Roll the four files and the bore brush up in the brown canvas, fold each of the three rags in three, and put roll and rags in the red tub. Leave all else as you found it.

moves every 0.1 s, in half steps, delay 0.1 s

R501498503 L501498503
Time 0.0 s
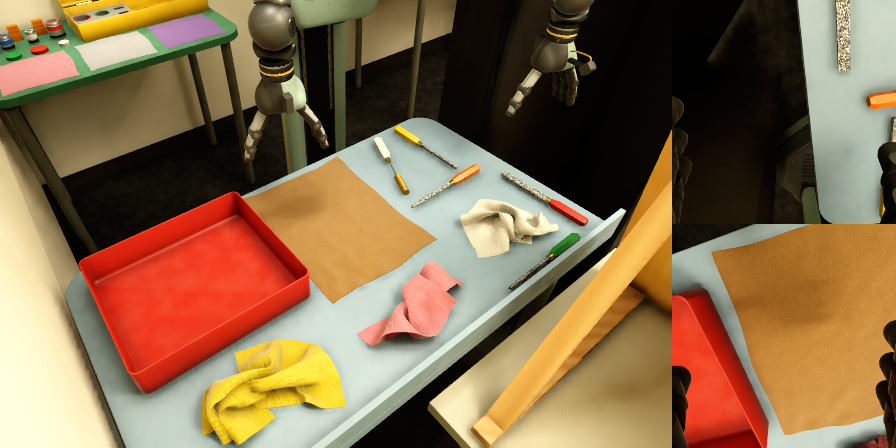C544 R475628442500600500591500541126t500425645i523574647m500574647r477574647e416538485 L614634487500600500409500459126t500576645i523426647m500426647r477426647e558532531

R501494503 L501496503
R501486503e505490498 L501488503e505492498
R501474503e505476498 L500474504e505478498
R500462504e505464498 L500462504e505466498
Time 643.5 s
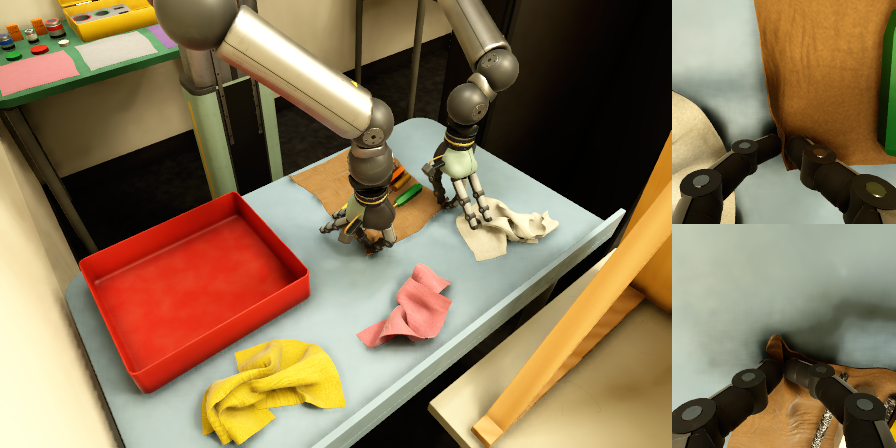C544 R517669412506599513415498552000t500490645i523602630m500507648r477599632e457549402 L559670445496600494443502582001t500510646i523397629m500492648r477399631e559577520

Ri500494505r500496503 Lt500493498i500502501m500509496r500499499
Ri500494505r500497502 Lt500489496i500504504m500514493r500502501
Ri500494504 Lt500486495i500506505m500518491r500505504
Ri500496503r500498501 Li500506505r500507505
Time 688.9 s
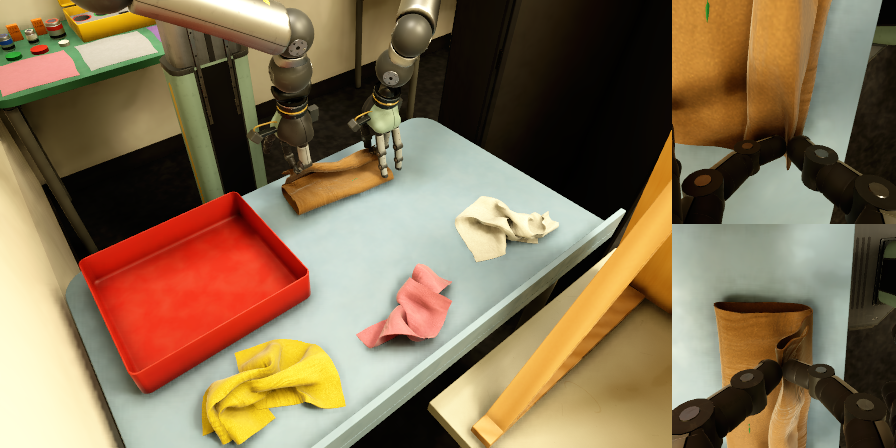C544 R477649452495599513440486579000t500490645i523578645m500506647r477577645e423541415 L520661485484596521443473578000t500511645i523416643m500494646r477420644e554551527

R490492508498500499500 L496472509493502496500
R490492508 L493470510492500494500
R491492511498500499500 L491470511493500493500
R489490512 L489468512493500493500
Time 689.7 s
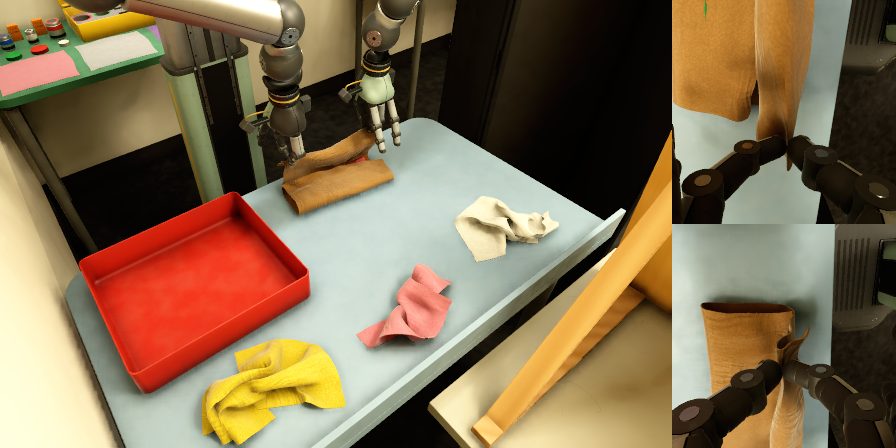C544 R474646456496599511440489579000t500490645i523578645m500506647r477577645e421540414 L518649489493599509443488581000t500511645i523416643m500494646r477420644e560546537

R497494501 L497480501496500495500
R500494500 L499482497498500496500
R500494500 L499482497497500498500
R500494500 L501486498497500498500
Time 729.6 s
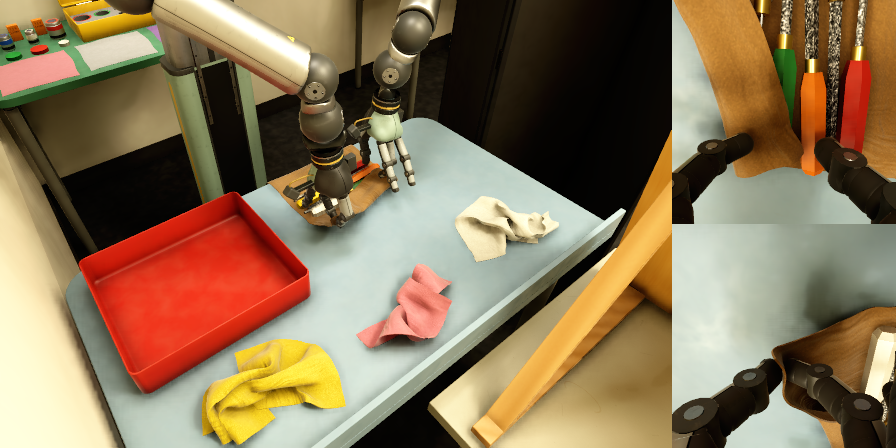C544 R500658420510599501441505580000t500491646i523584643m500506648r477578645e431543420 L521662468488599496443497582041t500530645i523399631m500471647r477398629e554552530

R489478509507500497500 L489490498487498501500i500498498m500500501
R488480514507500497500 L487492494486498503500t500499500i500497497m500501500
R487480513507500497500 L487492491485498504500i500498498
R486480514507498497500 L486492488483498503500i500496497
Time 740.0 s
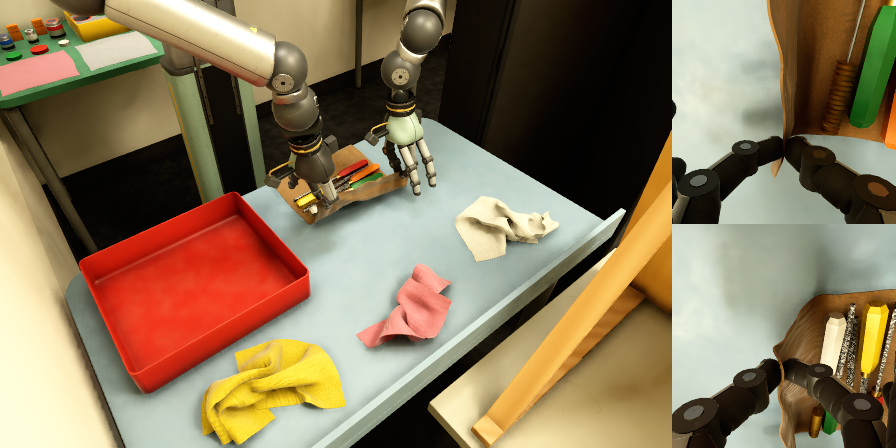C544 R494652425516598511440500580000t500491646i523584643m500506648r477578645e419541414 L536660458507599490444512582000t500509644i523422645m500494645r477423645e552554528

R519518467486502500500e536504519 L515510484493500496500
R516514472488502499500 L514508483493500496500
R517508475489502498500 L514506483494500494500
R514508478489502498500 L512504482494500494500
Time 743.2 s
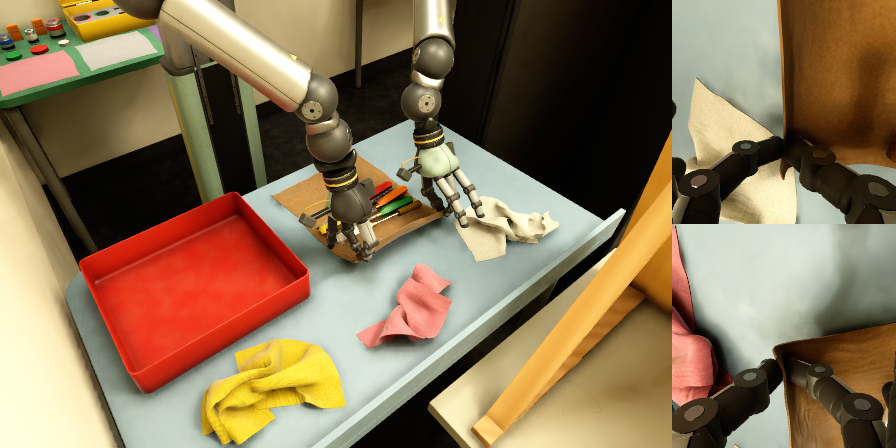C544 R512660398526594476446534577000t500491645i523584643m500506648r477577645e434547424 L556665431526590465450544574000t500509644i523422645m500494645r477423645e546557520

R494492506502500501500 L498492503500500500500
R492488509503498502500 L494488508503500502500
R491484511503498502500 L492484512505500503500
R490482512503500502500 L492480512505500503500
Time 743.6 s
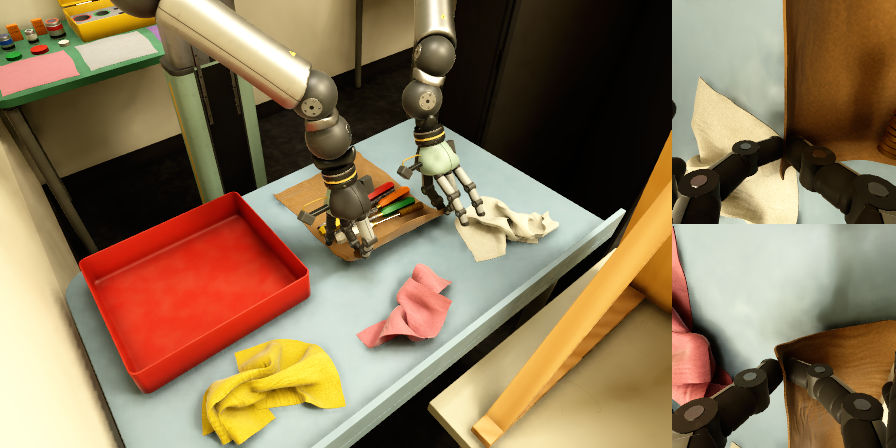C544 R511659400525594478445533577000t500491645i523584643m500506648r477577645e433546423 L556663432526590465449543575000t500509644i523422645m500494645r477423645e547556521

R488482511505500503500 L491480513505500503500
R487482513505500503500 L491480513507500504500e506486494
R488482514505500503500 L489480512507500504500e504486493
R490486512505500503500 L491482513505500503500e503490495
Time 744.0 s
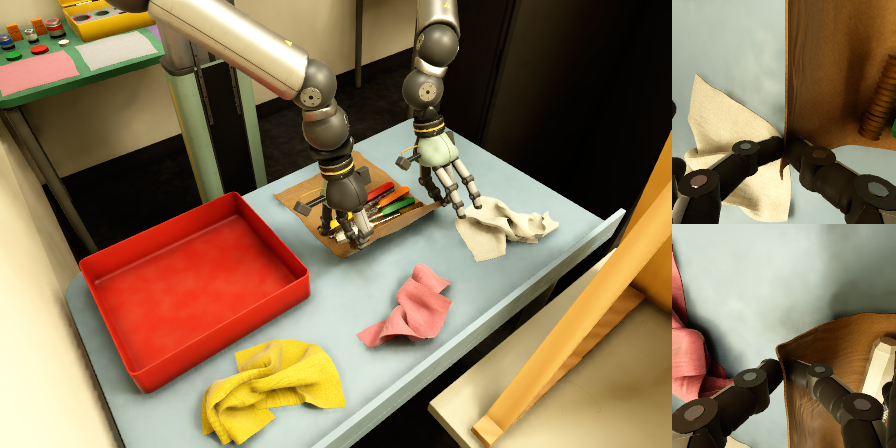C544 R509655402523595481444529578000t500491645i523584643m500506648r477577645e431543420 L554659434523592469448538576000t500509644i523422645m500494645r477423645e549554522

R491486511505500503500 L490484515505500503500
R489486512505500503500 L491484513507498504500
R487486513505500503500 L491484513507500504500
R487488513505500503500 L488484514507500504500
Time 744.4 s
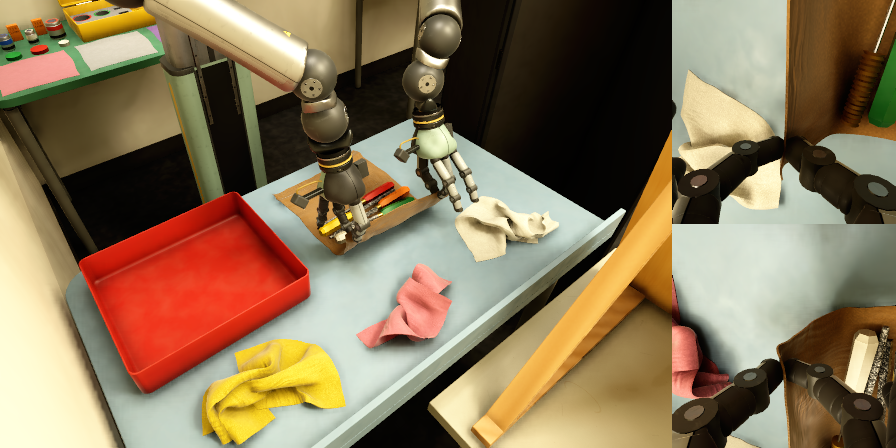C544 R507652405520597484444525579000t500491645i523584643m500506648r477577645e430541419 L552656437520594473447534578000t500509644i523422645m500494645r477423645e551552522

R488488511504498505500 L490486515507500504500
R489488512504498505500 L490486515505500503500
R489488512505500503500 L490486515505500503500
R487490513505500503500 L490486515507500504500
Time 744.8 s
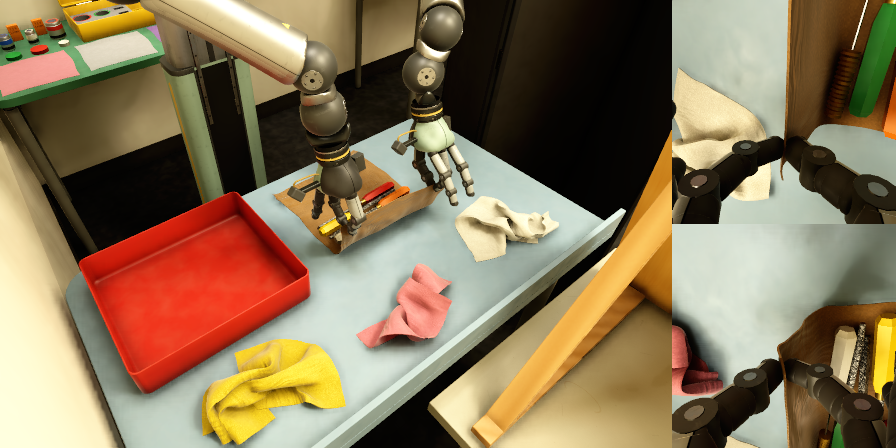C544 R505650407517598488442520579000t500491645i523584643m500506648r477577645e430539418 L550653440517596477446529579000t500509644i523422645m500494645r477423645e552550522

R486490514505500503500 L490484515506500506500
R486490514507500504500 L487484516506500506500
R487488516507500504500 L489484517507500504500
R487488516505500503500 L489484517507500504500
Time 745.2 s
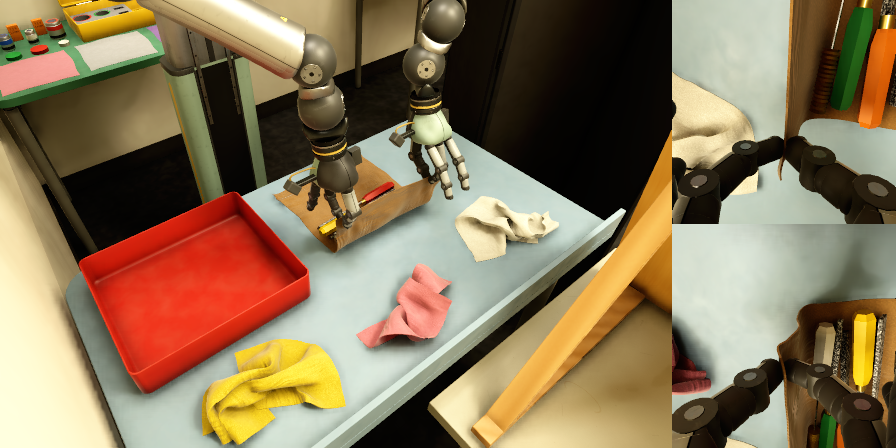C544 R503648410515599492442515580000t500491645i523584643m500506648r477577645e429538417 L548651443513597481445523580000t500509644i523422645m500494645r477423645e553549523

R488490514505500503500 L489486517507500504500
R487492513505498503500 L490488515507500504500
R488492511504498505500 L491490513507500504500
R492494509502500504500 L493492510
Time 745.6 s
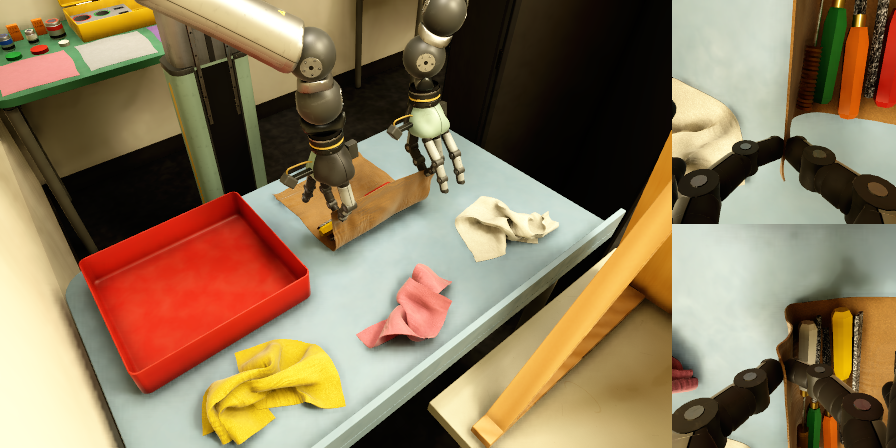C544 R501647413512599496441511580000t500491645i523584643m500506648r477577645e428537416 L546648446510598486444517581000t500509644i523422645m500494645r477423645e553548523

R494496506 L496494507502500501500
hold
L498496503
hold
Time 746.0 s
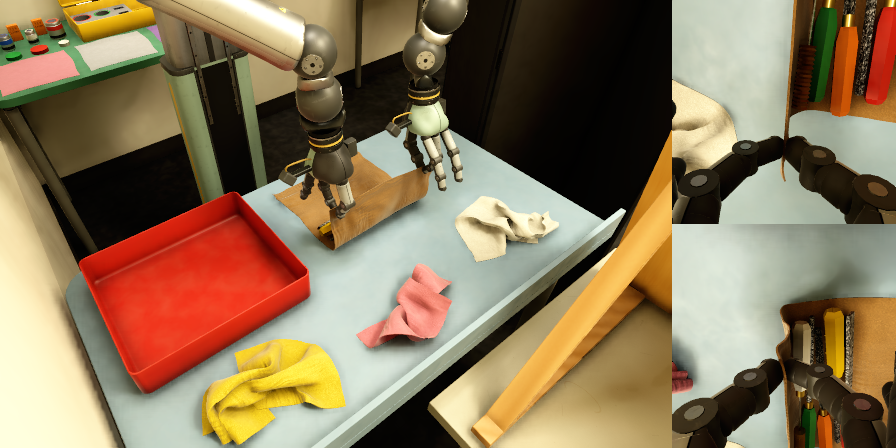C544 R500646414511599496441509580000t500491645i523584643m500506648r477577645e428537416 L545647447509599487444516581000t500509644i523422645m500494645r477423645e553547523

hold
hold
R496496502502500501500 L498498503
R495494504 L497496505502500501500
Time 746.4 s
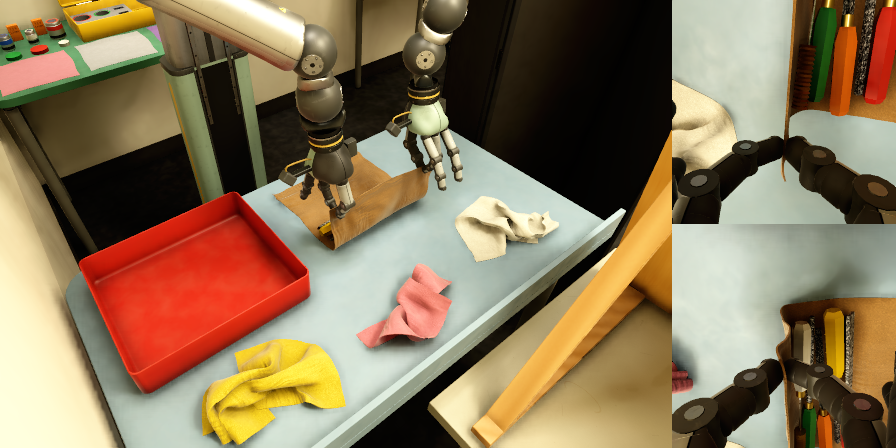C544 R500646414511599497441509580000t500491645i523584643m500506648r477577645e428537416 L545647447509599487444516581000t500509644i523422645m500494645r477423645e554547523

R494494508 L494494508
R491494511502500501500 L493490510502500501500
R489492512 L493490514502500501500
R489490512502500501500 L490490515502500501500
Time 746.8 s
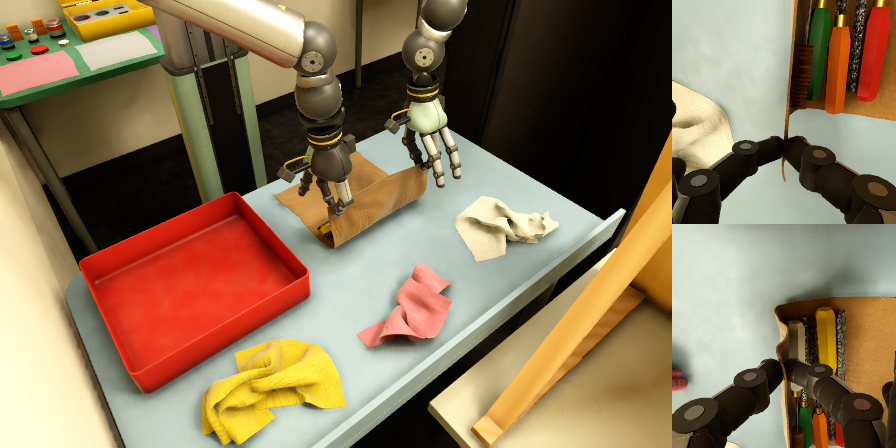C544 R499645416510599498441508580000t500491645i523584643m500506648r477577645e428536416 L544646449508599489444514582000t500509644i523422645m500494645r477423645e554547524

R489492512503500502500e501492498 L490492515503500502500
R489492512 L491492513e502492497
R489494512503500502500 L493492514502500501500
R490494512503500502500 L493492514502500501500
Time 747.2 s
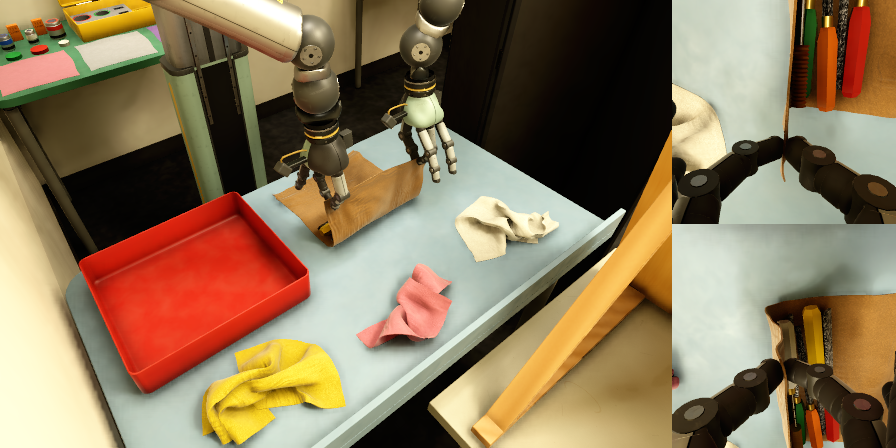C544 R498644418509600499441506580000t500491645i523584643m500506648r477577645e427535415 L542645451507599490444512582000t500509644i523422645m500494645r477423645e555546525

R488494514503500502500 L490492515503500502500
R488492514503498502500 L490492515
R488494514503498502500 L491492513502500501500
R489496512503500502500 L492494512502500501500
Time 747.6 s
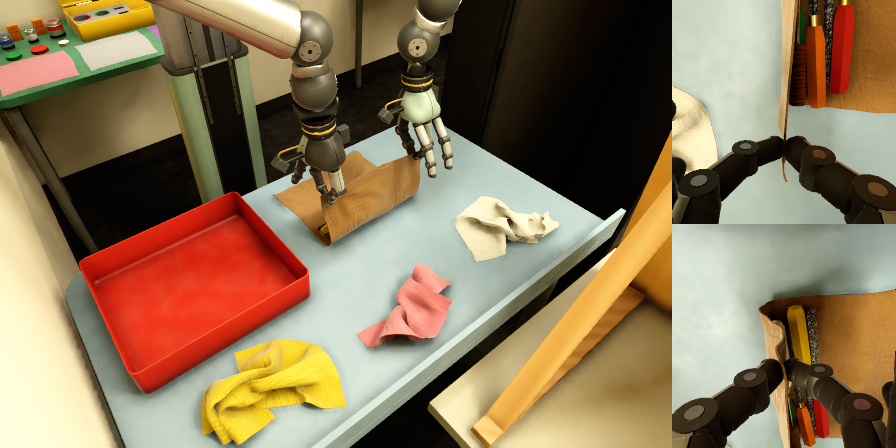C544 R495643421507600502440502580000t500491645i523584643m500506648r477577645e426534415 L540643454506600492444510582000t500509644i523422645m500494645r477423645e556546526

R492496509 L493496510502500501500
R494496506502500501500 L494496508
hold
R496498502
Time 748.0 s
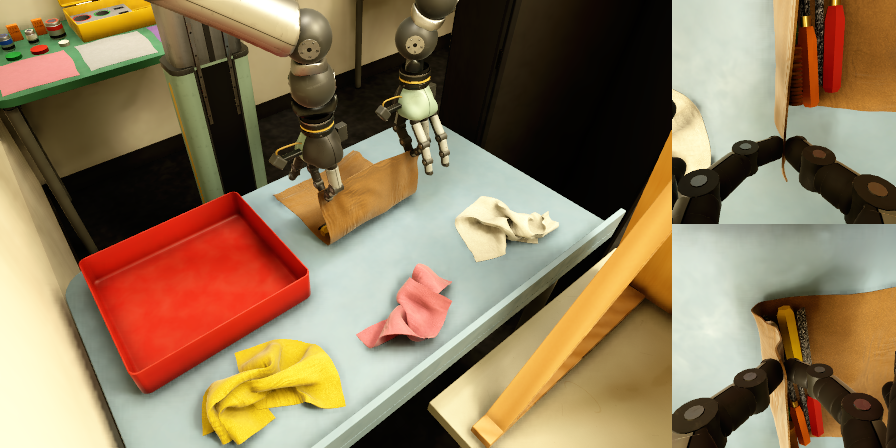C544 R494643423506600504440501580000t500491645i523584643m500506648r477577645e426534414 L539643456505600493444509582000t500509644i523422645m500494645r477423645e556546527

hold
hold
R497498501
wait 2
R496500502 L497500505
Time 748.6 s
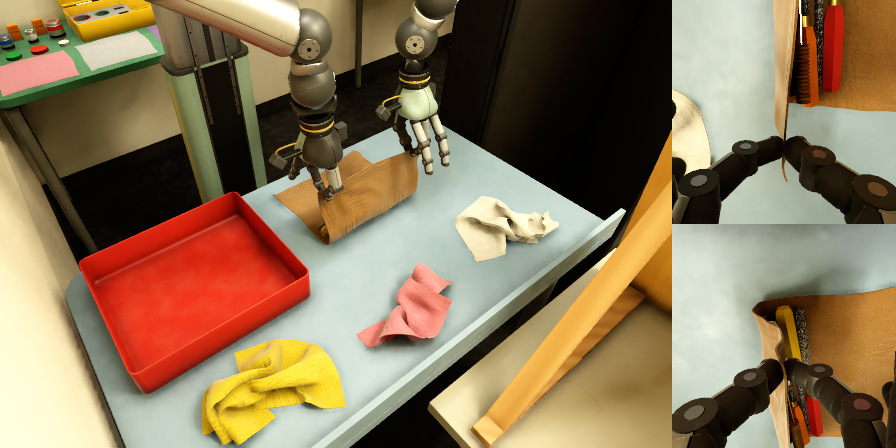C544 R494643423506600504440500580000t500491645i523584643m500506648r477577645e426534414 L539643456505600493444509582000t500509644i523422645m500494645r477423645e556546527

R494502506 L494502508498500499500
R492504509498500499500 L490504515497500498500
R491506511 L487506520495500497500
R489508512498500499500 L485508523495500497500
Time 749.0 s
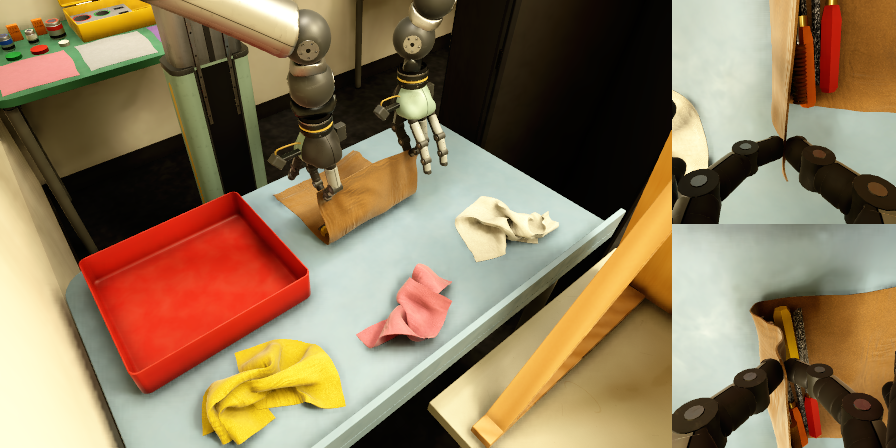C544 R494643424506600504440501580000t500491645i523584643m500506648r477577645e425535414 L539643457506600492444510582000t500509644i523422645m500494645r477423645e557546528

R487510516497500498500 L483510525494500494500
R487510516 L485510523494500494500
R488510511498500499500 L484510521493500496500
R491512511497500498500 L487512520493500496500
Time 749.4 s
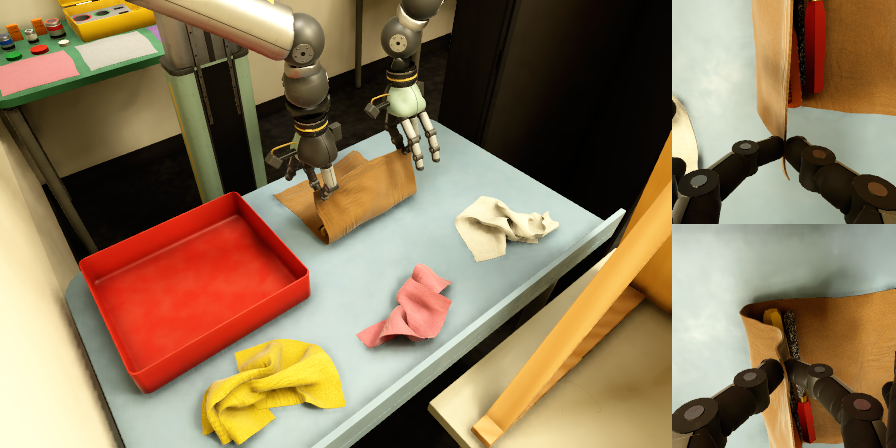C544 R492645427507600502440503580000t500491645i523584643m500506648r477577645e423536414 L535646462509599488444515582000t500509644i523422645m500494645r477423645e558548533

R491514511 L488514518492500494500
R491514511497500498500 L488518518492500494500
R489516509 L486518517492500494500
R489518509498502496500 L487518516491500492500
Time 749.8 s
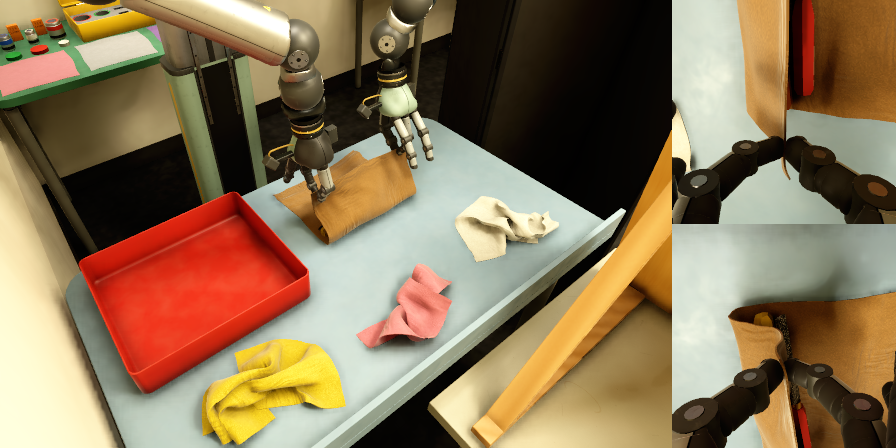C544 R490649429509600500440505580000t500491645i523584643m500506648r477577645e422538414 L533649465513598483445522581000t500509644i523422645m500494645r477423645e558551538

R490518508 L488520514491500492500
R491516506497500498500 L491520513490500493500
R494516506497500498500 L492518512490500493500
R494516506497500498500 L493516510492500494500
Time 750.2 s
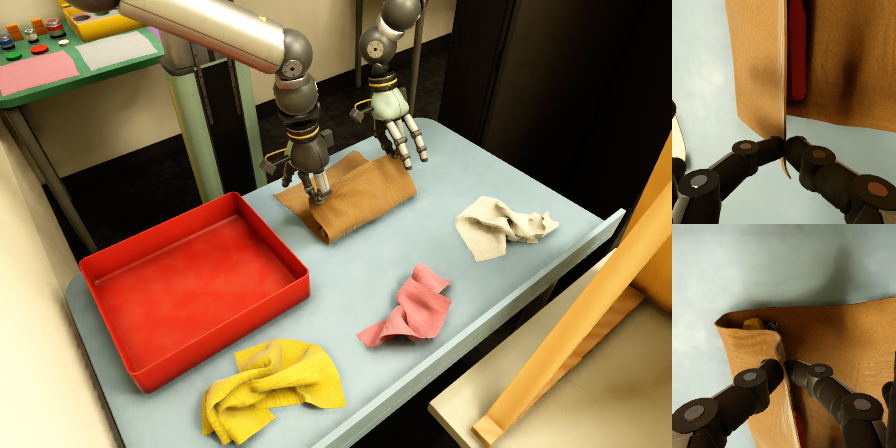C544 R489653430510599498441508580000t500491645i523584643m500506648r477577645e421541414 L531653468518596476446529579000t500509644i523422645m500494645r477423645e558553543

R495516504497500498500 L493518510492500494500
R496514502497500498500 L494518508492500494500e500504507
R496514502497500498500 L496518507493500493500
R494516501497500498500 L497516505493500493500
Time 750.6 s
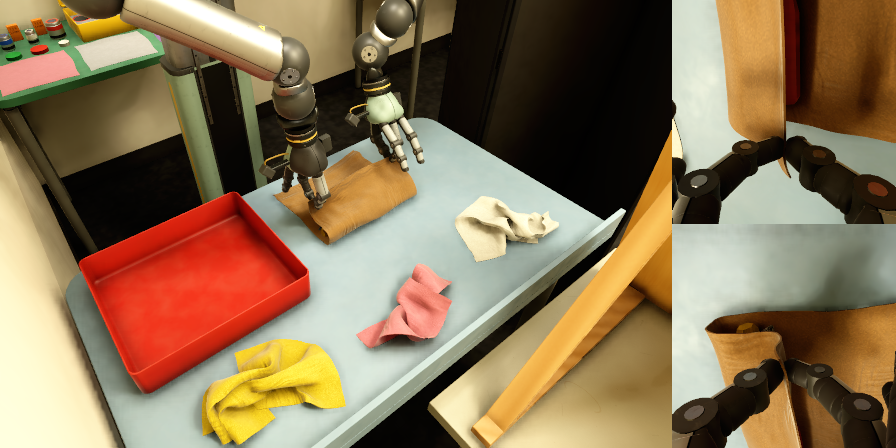C544 R488656431512599496441510580000t500491645i523584643m500506648r477577645e421543415 L530657469521593471447536577000t500509644i523422645m500494645r477423645e557555545

R496514502497500498500 L497516505493500496500
R496512502497500498500 L498514506493500496500
R497512501497500498500 L498514506493500496500
R497512501497502498500 L497514505493500496500
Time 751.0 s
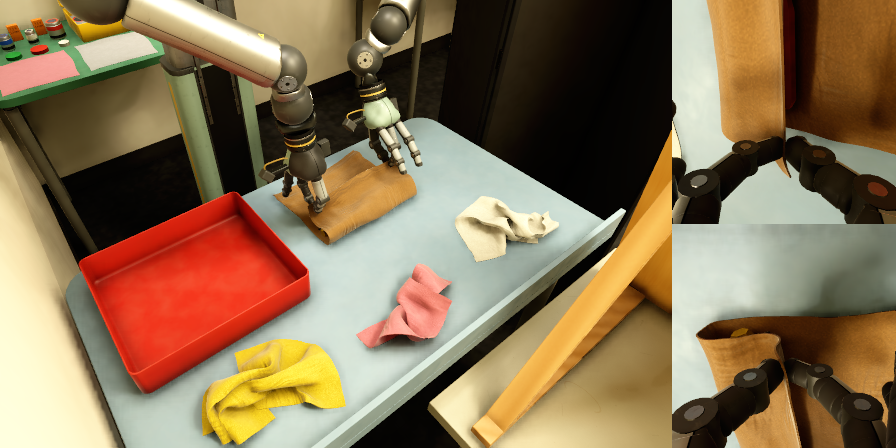C544 R488660432513599494441513580000t500491645i523584643m500506648r477577645e421545416 L529661470525591467449542575000t500509644i523422645m500494645r477423645e557556547

R498512499 L499514502493500496500
R497512498497500498500 L500514500495500497500
R498512499 L500512500495500497500
R499510497498500496500 L502512501496500495500
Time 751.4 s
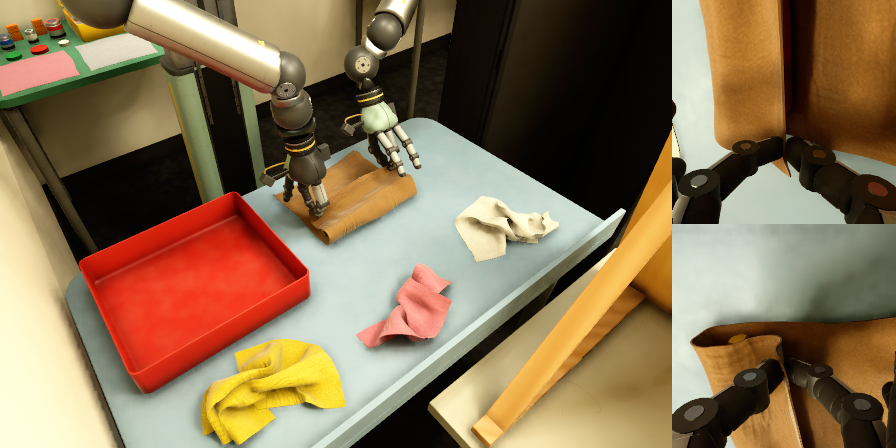C544 R488663431514599491442515580000t500491645i523584643m500506648r477577645e421547417 L529664470527589463450546573000t500509644i523422645m500494645r477423645e556557547

R499506497 L502510501496500495500
R498504499498500499500 L500506500
R498504499 L499504502497500498500
L501504503
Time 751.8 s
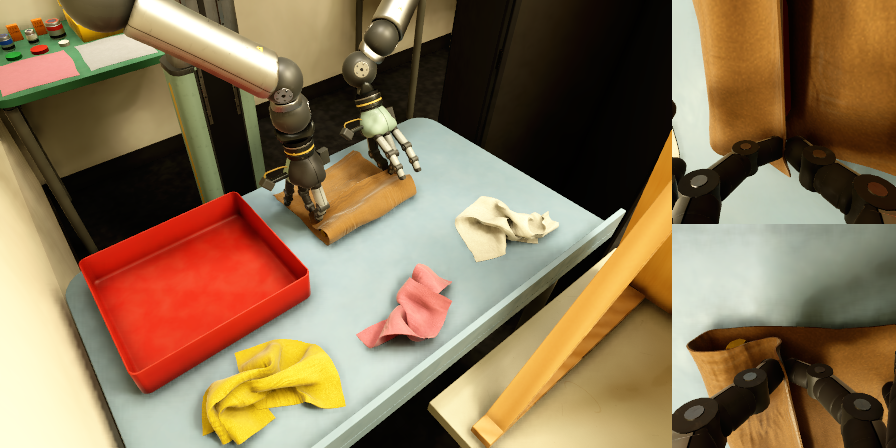C544 R488665431516598490442517580000t500491645i523584643m500506648r477577645e420548417 L529666469529587461451549572000t500509644i523422645m500494645r477423645e556558546

hold
hold
hold
Rt500514493i500503498m500477488r500503499 L499498502t500490495i500498499m500516492r500497499
Rt500504497i500511492m500491494r500511494 Lt500498498i500489494m500505497r500490495
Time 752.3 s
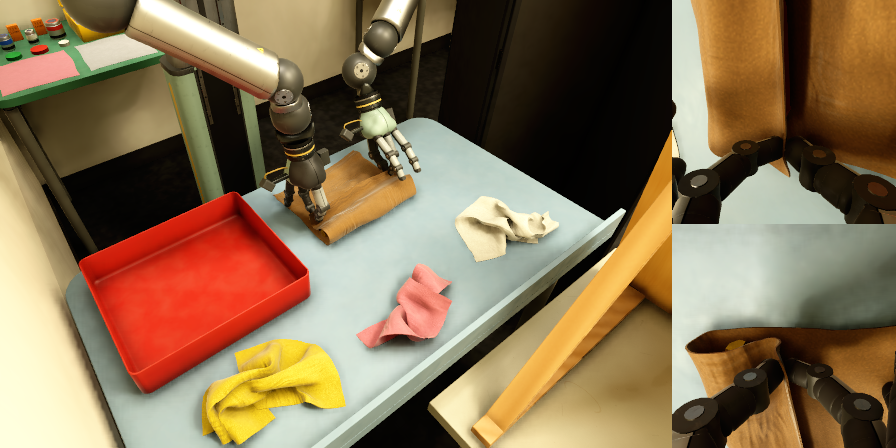C544 R489665431516598490442517580000t500491645i523584643m500506648r477578645e420549417 L529667469530587460451550572000t500509644i523422645m500494645r477423645e555558546

Rt500493499i500517487m500506498r500520488 Lt500507501i500482490m500493501r500482490
Rt500489500i500516489m500512499 Lt500510501i500483489m500488502r500483489
Rt500488500m500513499r500512492 Lt500511501i500487491m500487502r500487491
Rt500493500i500505496m500509500r500508493 L497498501t500507501i500491493m500492501r500491493
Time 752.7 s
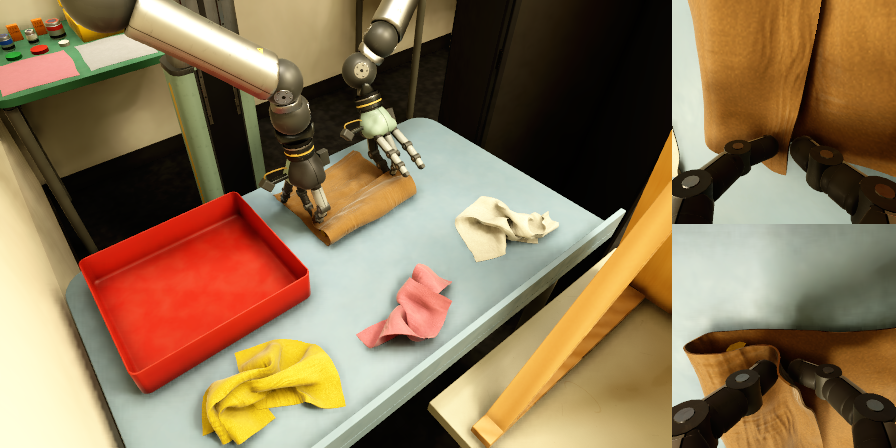C544 R488665431516598490442517580010t500485645i523597634m500513646r477596634e420549417 L530667470530587460451550572011t500515645i523405635m500486646r477406635e556558546

Rt500497500i500505496m500503500 Lt500503500m500497500
Rm500500501 Lr500496497
Rt500501500m500499500r500502499 Lm500501500
R498498503t500506498i500499500m500492497r500500501 L496498502
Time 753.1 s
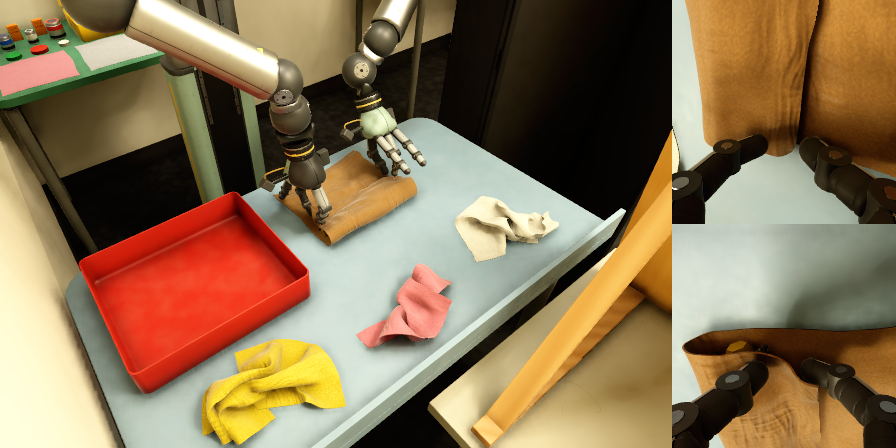C544 R488665431516598490442517580020t500480645i523602630m500519646r477602629e420549417 L530667470530587460451550572021t500520645i523398630m500481647r477398629e556558546

Rt500511497i500496504m500486495r500495504
R495498504t500499500i500502498m500501501r500499500 L497498505
R495498504r500501499 L497498505
R495500504i500504496m500508503 L494498506502500501500
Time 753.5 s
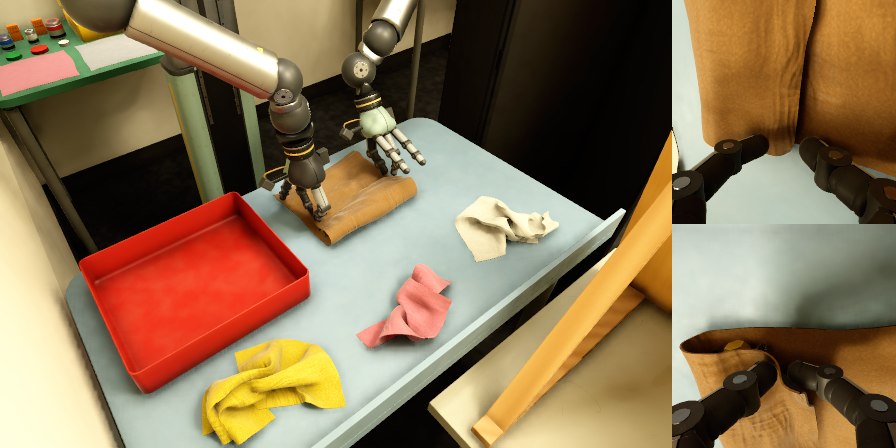C544 R488665431516598490442517580009t500485644i523600632m500512645r477600631e420549417 L529667470530587460451550572020t500520645i523398630m500482647r477397629e556558547

R494498506502500501500 L494498506
R492498509503500502500 L493496507503500502500
R491496511503500502500 L491496511505500503500
R488498511505500503500 L491496511505500503500
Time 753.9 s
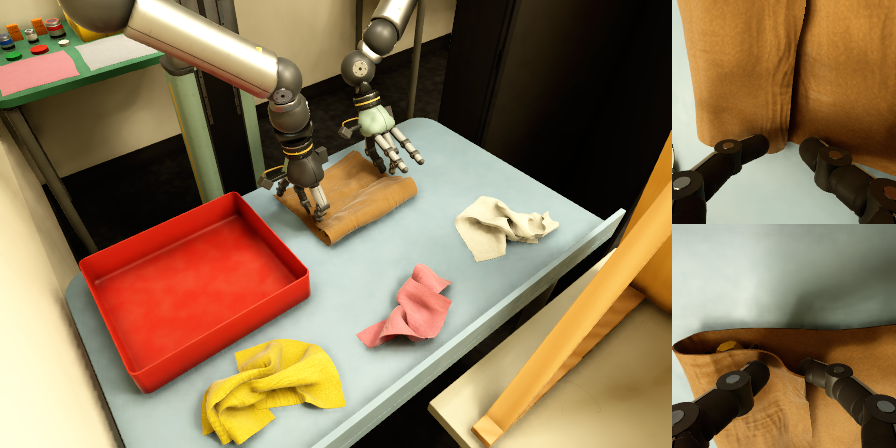C544 R487665433515599492442516580019t500481644i523603629m500517646r477602629e420549417 L528666471529588462450548573020t500520645i523398630m500482647r477397629e556559547

R488496511505500503500 L488496511507500504500
R488496511505500503500 L487494513507500504500
R486496514505498503500 L485494516508500506500e499498497
R480496520504498505500 L481492518509500508500
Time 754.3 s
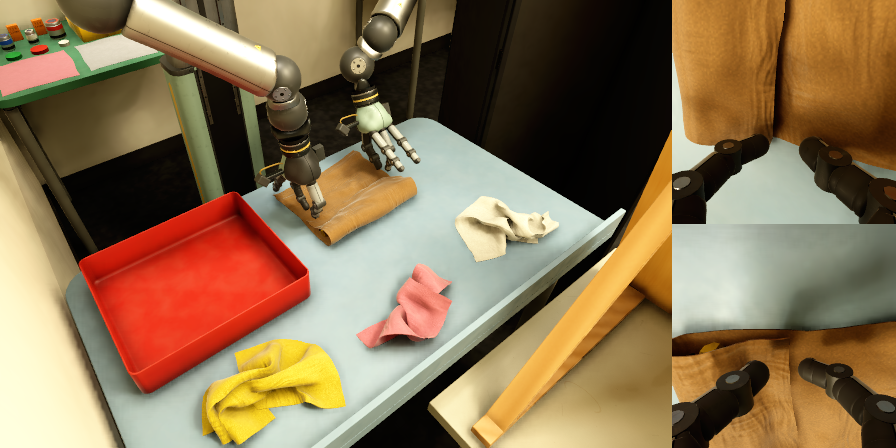C544 R485664435512599495441511580019t500481644i523603629m500517646r477602629e419549417 L526666474526590466449543575020t500520645i523398630m500482647r477397629e556559549

R475494524504498505500 L474490521511500509500
R471494529504496505500 L472492527513498509500
R470492531504496505500e498494496 L468490530515498510500
R470492531504496505500 L467490528516498513500
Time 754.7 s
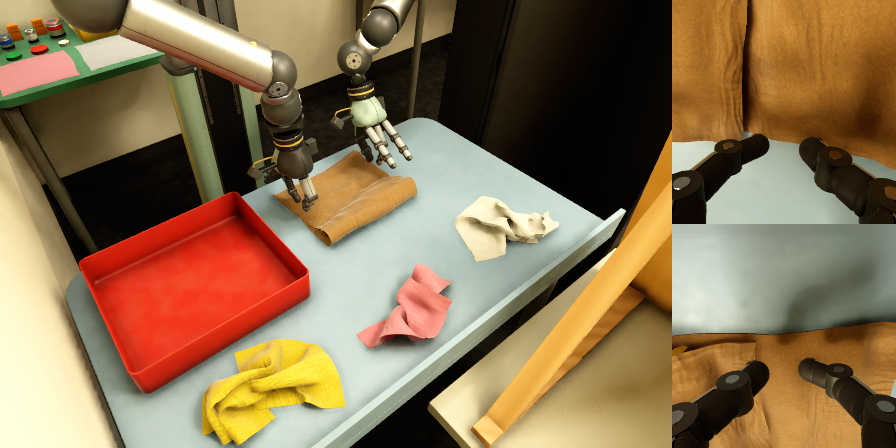C544 R479664441509600498439507579019t500481644i523603629m500517646r477602629e418548416 L520664479519595474446532578020t500520645i523398630m500482647r477397629e555559549

R473492530504496505500 L471492526516498513500
R470494531504496505500 L472494524516496513500
R470494531504496505500 L472494524517494511500
R470494531504496505500 L475494524518494512500e495502475
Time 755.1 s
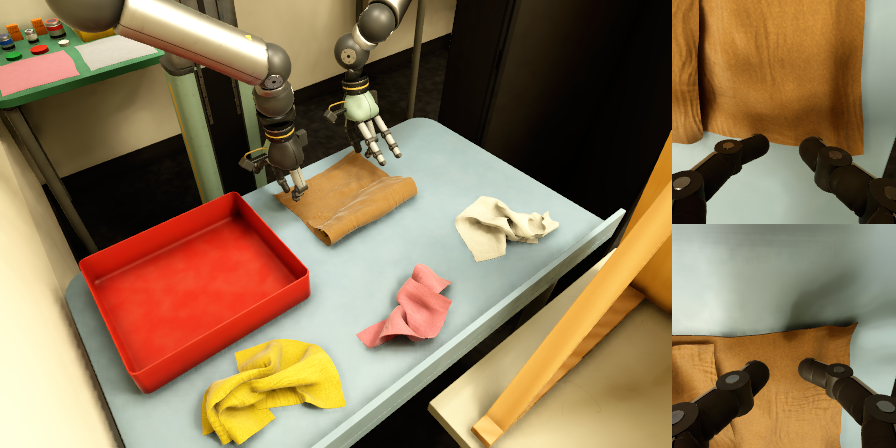C544 R474662446506600501437503578019t500481644i523603629m500517646r477602629e417548416 L515663484512598484442520579020t500520645i523398630m500482647r477397629e554561548

R473496526502496504500 L477496521516496513500
R481496518 L483496515511496509500
R489496512501498503500 L489498509507496504500
R496498507
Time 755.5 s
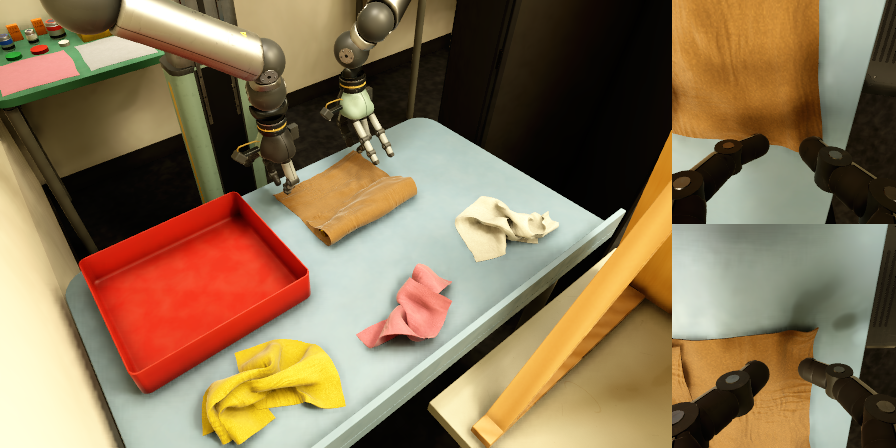C544 R469661452503600503435500576019t500481644i523603629m500517646r477602629e415548415 L510662489503600495438506578020t500520645i523398630m500482647r477397629e553562545

hold
hold
L497498501
R499502502500502500500t500499500m500502500 L499502502t500501500m500499500
R504518505498508503500 L503518507503498502500
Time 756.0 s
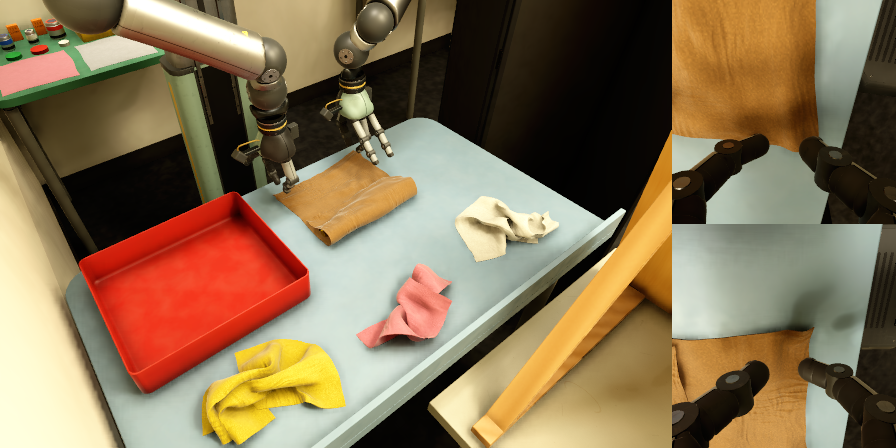C544 R469661452502600503435499576019t500481644i523603629m500517646r477602629e416548415 L510662489503600496437505578020t500520645i523398630m500482647r477397629e553562544

R512532508497514505500 L508534513505494503500
R510532507497510505500 L508534510503494502500
R503524502 L503524507
R498516499500500500500 L497516501
